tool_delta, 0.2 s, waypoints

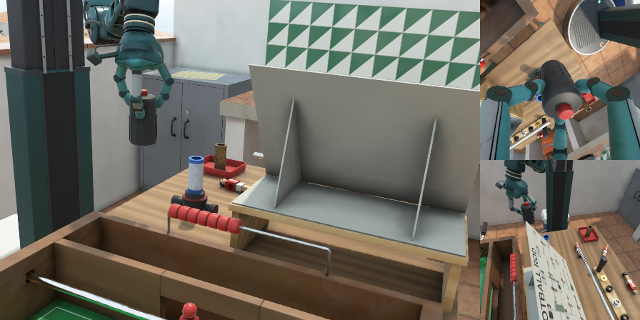R -193 215 1016, 0 96 29, -1 -29 96, 50, tips 0 -34 152, 29 17 151, -28 16 152. Camera 480, 2 31 95, 100 -6 0

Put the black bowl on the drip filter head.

R469508504500500499485t500522492i473484487m527485487
